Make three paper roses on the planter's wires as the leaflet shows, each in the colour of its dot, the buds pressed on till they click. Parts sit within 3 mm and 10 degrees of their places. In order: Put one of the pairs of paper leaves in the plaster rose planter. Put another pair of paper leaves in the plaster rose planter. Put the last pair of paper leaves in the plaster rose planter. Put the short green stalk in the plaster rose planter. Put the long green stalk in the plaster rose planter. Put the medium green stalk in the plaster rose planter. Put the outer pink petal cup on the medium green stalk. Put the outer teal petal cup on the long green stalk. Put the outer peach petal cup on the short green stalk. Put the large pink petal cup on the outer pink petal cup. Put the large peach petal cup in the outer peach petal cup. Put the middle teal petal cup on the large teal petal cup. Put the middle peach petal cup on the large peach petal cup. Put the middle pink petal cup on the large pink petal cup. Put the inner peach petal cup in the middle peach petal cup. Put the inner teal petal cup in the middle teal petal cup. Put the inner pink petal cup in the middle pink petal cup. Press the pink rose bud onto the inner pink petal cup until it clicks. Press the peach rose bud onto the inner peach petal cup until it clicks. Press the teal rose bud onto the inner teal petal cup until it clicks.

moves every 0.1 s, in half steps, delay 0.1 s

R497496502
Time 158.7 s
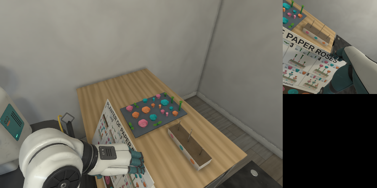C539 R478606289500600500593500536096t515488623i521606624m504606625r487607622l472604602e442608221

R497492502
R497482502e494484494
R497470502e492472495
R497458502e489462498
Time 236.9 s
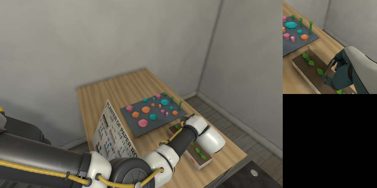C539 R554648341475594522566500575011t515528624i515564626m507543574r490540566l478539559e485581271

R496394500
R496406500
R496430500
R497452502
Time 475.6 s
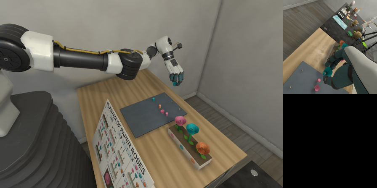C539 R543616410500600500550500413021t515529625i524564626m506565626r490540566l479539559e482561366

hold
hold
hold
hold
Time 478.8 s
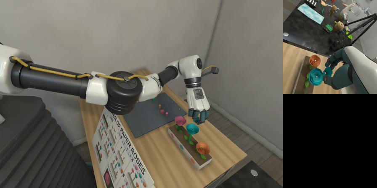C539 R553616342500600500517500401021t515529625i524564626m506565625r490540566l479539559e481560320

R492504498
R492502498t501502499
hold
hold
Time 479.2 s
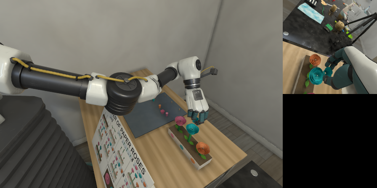C539 R553617342500600500517500401021t515529625i524564626m506565625r490540566l479539559e481561320

Rt500502500
R494498499
R496504498
R497516499
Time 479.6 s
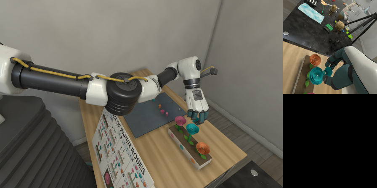C539 R553617342500600500517500401021t515529624i524564626m506565625r490540566l479539559e481561320

R497532499
R496546500
R493544500
R493532500
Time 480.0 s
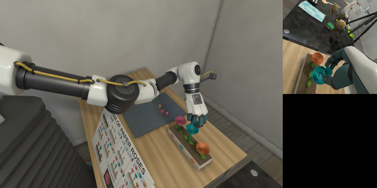C539 R553624342500600500517500401021t515529625i524564626m506565625r490540566l479539559e478567326

R493516497t499502499
R492506495
R491500494
R492500495
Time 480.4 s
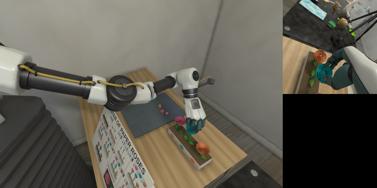C539 R553630342500600500517500401021t515529624i524564626m506565625r490540566l479539559e476569330

hold
Rt500502500
hold
hold
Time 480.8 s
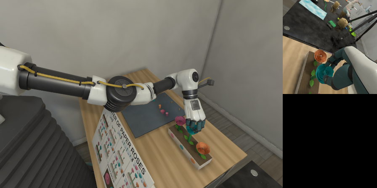C539 R553630342500600500517500401020t515530624i524564626m506564625r490540566l479539559e475570330

Rt500499500m500501500
hold
hold
hold
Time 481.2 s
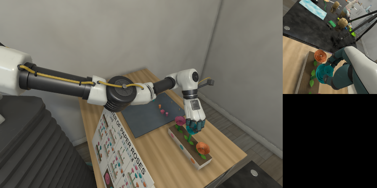C539 R553630342500600500517500401020t515530624i524564626m506564625r490540566l479539559e476570330

hold
hold
hold
R492496498
hold
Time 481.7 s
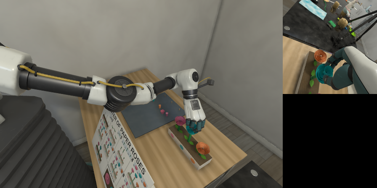C539 R553630342500600500517500401020t515529624i524564626m506564625r490540566l479539559e476570330

R492498498
hold
hold
R494496499
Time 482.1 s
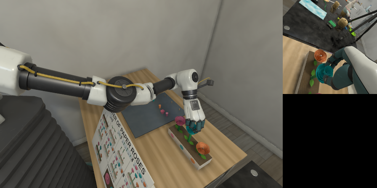C539 R553631342500600500517500401021t515529624i524564626m506564625r490540566l479539559e475570330

hold
hold
hold
hold
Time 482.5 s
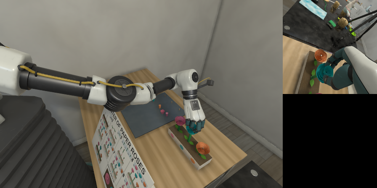C539 R553631342500600500517500401020t515529624i524564626m506564625r490540566l479539559e475570331

R493496497
hold
R492496498
hold
Rm500501501
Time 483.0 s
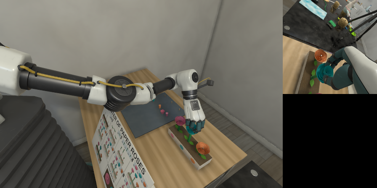C539 R553631342500600500517500401020t515529624i524564626m506564625r490540566l479539559e475570331

hold
hold
hold
hold
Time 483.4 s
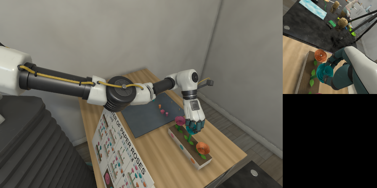C539 R553631342500600500517500401021t515529624i524564626m506565625r490540566l479539559e475570331

Rt500498500i500502499m500503500
hold
Ri500502500
hold
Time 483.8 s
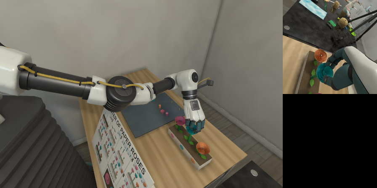C539 R553631342500600500517500401023t515528624i524566625m506566625r490540566l479539559e475570331

hold
hold
Rt500495500i500504500m500506500
hold
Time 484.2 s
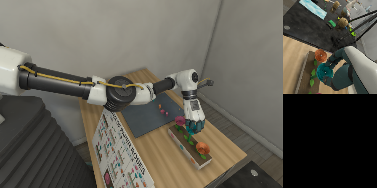C539 R553631342500600500517500401025t515527624i524567625m506567625r490540566l479539559e475570331

Rm500504500
Rm500499500
R494492499
R494482499500498500500
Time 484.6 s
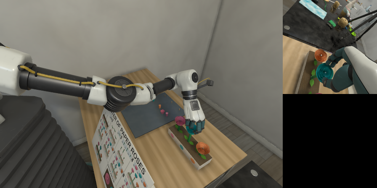C539 R553631342500600500517500401034t514523624i524571625m506572625r490540566l479539559e475570331

R497474502498490501500
R499470510498478504500
R501474523498464508500
R503482538498452508500
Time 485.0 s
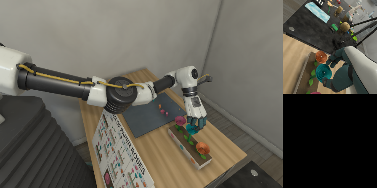C539 R554627344498600499528499404034t514523624i524571625m506571625r490540566l479539559e476569328

R503492550500446507500
R500502557503442505500
R499510558505442504500
R498516556505440504500
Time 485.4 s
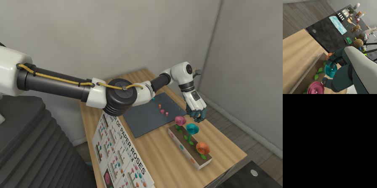C539 R555627355493600497563502422034t514523624i524571625m506571625r490540566l479539559e476570326

R492520555503442505500
R489520554503442505500
R488522552505442504500
R485522552505442504500
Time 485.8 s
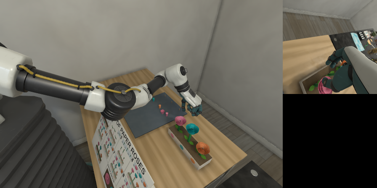C539 R554632367491599496589507456034t514523624i524571625m506571625r490540566l479539559e475572324

R482522549505442504500
R482520549505442504500
R478520547505442504500
R473522548505442504500
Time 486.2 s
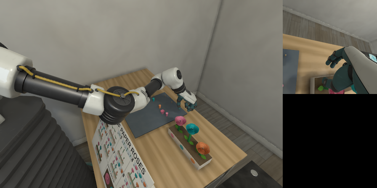C539 R551637377489599495599511497034t514523624i524571625m506571625r490540566l479539559e474574322

R471520544507442503500
R468520546507442503500
R466518543506442501500
R462520541506442501500
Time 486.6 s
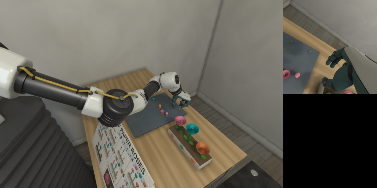C539 R545642387489599494591512539034t514523624i524571625m506571625r490540566l479539559e473576321

R458520538507442500500
R454522539508442497500
R452522537508442497500
R450524534508442497500
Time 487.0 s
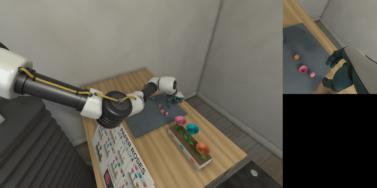C539 R537648396492600495567509574034t514523624i524571625m506571625r490540566l479539559e472578321

R453524530508444495500
R457528525507450493500
R467526516507460493500
R478524507506474494500
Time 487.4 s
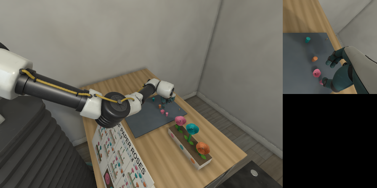C539 R528654402497600498535503594034t514523624i524571625m506571625r490540566l479539559e470581323

R488520500504484495500
R492514498
R494508499
R496502498
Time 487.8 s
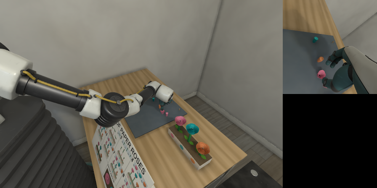C539 R526659403500600501526499597034t515523624i524571625m506571625r490540566l479539559e468582325

hold
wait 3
R497496499
R500496500
R500496500
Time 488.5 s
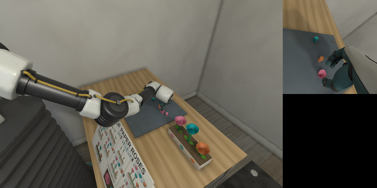C539 R526659403500600501526500597034t514523624i524571625m506571625r490540566l479539559e468583326

hold
hold
R496506498
R496520498
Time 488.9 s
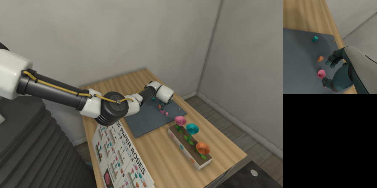C539 R527659403500600501526500597034t514523624i524571625m506571625r490540566l479539559e468583327

R496530498
R496532500
R496524500
R494512499
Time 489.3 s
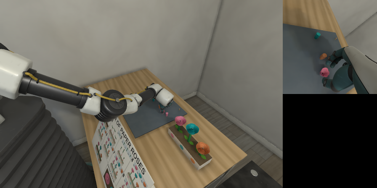C539 R527665402500600501526500597034t514523624i524571625m506571625r490540566l479539559e465584333

R496502498
hold
hold
hold
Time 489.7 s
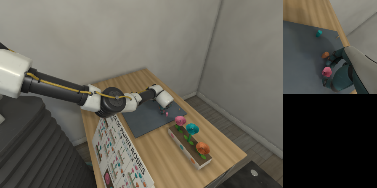C539 R527668403500600501526499597034t514523624i524571625m506571625r490540566l479539559e464584336

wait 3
R493492497
hold
R496494498
hold
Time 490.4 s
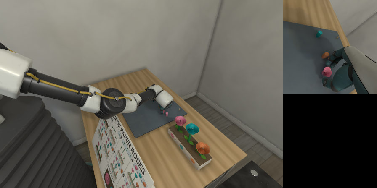C539 R527668402500600501526500597034t514523624i524571625m506571625r490540566l479539559e464584335

Rt501504500i500495500m500495500
hold
Rt500504500i500495500m500495500
Rt500503500
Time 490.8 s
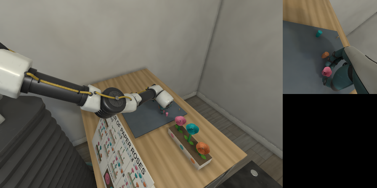C539 R527668403500600500526500597026t515526624i524566626m506567625r490540566l479539559e464584335

Ri499498500r500501499
Rr500501500
Rt500502499i500497499m500498499r500500499l500500499
Rr500500498l500500498
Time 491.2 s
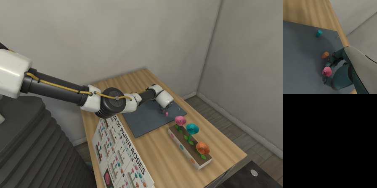C539 R527668403500600501526500597022t515527624i523565626m506565625r490540566l479539559e464584335

Rt500503500r500500497l500500498
Rm500499500l500500498
Rr500501498
hold
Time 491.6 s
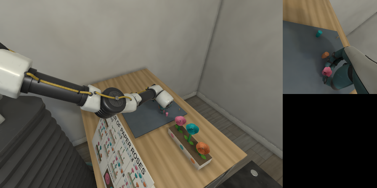C539 R527668403500600501526500597021t515528624i524564625m506564625r490540563l479539557e464584335

hold
R496482498t500502499
R496466498498502501500i500499500
R495442492497506507500t500501500r500500501
R491424486494514513500t501503500
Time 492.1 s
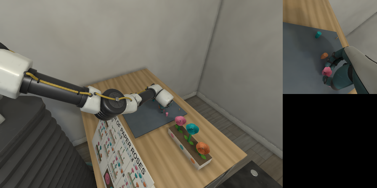C539 R527665403500600500526500596021t515528624i524564625m506564625r490541562l479539556e465584332

R491418478486528523500i499498500m500498500
R491428470481538531500r500500499
R494442468480546532500
R496452467477550531500t500502500m500499500r499500500
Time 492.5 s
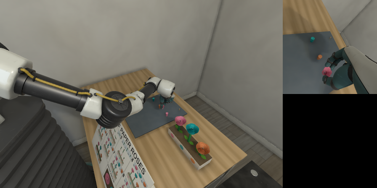C539 R525650398484599493542513590021t515528625i524564626m506563625r490541563l479539556e472578321

R500462467477552527500r500500501l500500501
R502468466477552519500t500501500
R505470466476554515500t500501499r500500501
R506472465477554512500r500500501
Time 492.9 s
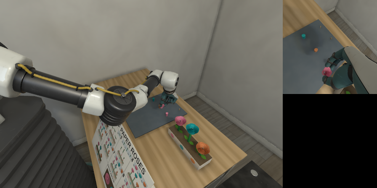C539 R525643392464593488564534569021t515527625i523564626m506563625r490541563l478539557e476572319

R511472465477556508500i500499500l501500501
R513474464476556503500r500500501
R514474465477556501500
R515474467479558497500
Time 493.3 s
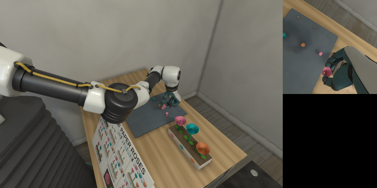C539 R527637384452587490583549528022t515527624i524563626m506563625r490541564l479539558e477569319

R516476466481558493500
R518476465479556490500
R518476465480556487500
R516476466482556483500
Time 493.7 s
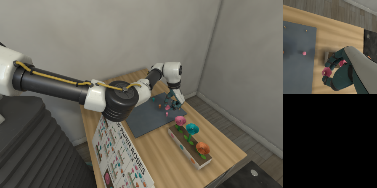C539 R531633377453588497588546485022t515527624i524563626m506563625r490541564l479539558e478568320

R516474466484554479500
R518472465483554477500t499501500m500501500r500499501
R518472465485554476500
R516472466487554473500
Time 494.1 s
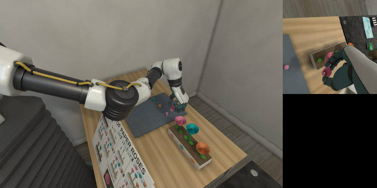C539 R536628370466594502579530446022t515527624i524563626m506563625r490541565l479539558e478568321

R516472466488550470500
R516472466488548470500t501501500m500499500
R512478471490540473500
R507482477493532478500
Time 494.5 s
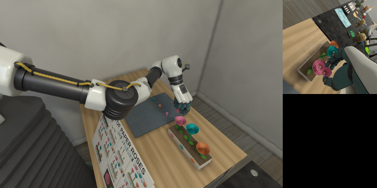C539 R541624364487599503557510418022t514527624i524563626m506564625r490540565l479539558e477569322

R502490485495520484500
R501496490496512490500
R497502495
R496504498
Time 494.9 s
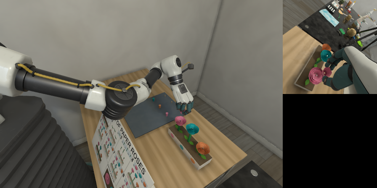C539 R544622360499600500543500410022t515526624i524563626m506563625r490540565l479539558e476570324

hold
hold
hold
R496504498
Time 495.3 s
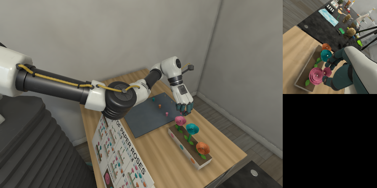C539 R544623360500600500542500409022t515526624i524563626m506563625r490540565l479539558e476571324

R497516499
R496534500
R496544500
R496540500
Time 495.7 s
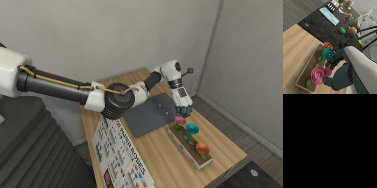C539 R544629360499600500542500409022t515526624i524563626m506563625r490540565l479539558e474574326

R496530498
R496516498
R495508496
R497502495
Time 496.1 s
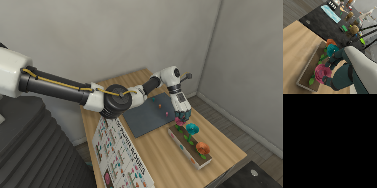C539 R544635360499600500543500409022t515526624i524563626m506563625r490540565l479539558e471577329

R497500495
hold
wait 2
Rt500501500
Rt500501500i500499500
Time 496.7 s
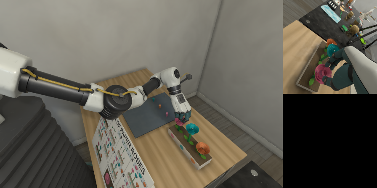C539 R544636360500600500543500410022t515526625i524563626m506563625r490540565l479539558e471578329

Rt500498500i500502500m500502500
Rt500495500i500505500m500505500
Rt500494500i500509500m500508500
Rt500498500i500506500m500506500l500500501
